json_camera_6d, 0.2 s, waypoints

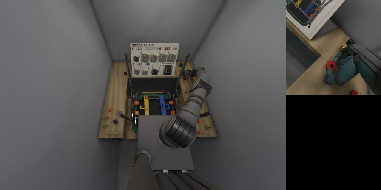R 403 -179 960, -13 50 86, -12 -87 49, 13, tips 14 21 91, 14 55 92, 5 37 57. Base. Head 0 62. Camera 913, 0 -47 -88
{"arm": {"position": [0.403, -0.179, 0.960], "rotation": [-0.984, 0.037, -0.173, -0.118, -0.865, 0.487], "gripper": 0.013, "thumb": [0.014, 0.021, 0.091], "index": [0.014, 0.055, 0.092], "middle": [0.005, 0.037, 0.057]}, "base": [0.000, 0.000, 0.000], "head": [-0.002, 1.082]}

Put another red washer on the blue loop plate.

{"arm": {"position": [0.402, -0.179, 0.940], "rotation": [-0.987, -0.003, -0.159, -0.078, -0.860, 0.504], "gripper": 0.010, "thumb": [0.014, 0.022, 0.090], "index": [0.015, 0.052, 0.091], "middle": [0.005, 0.037, 0.057]}, "base": [0.000, 0.000, 0.000], "head": [-0.002, 1.082]}
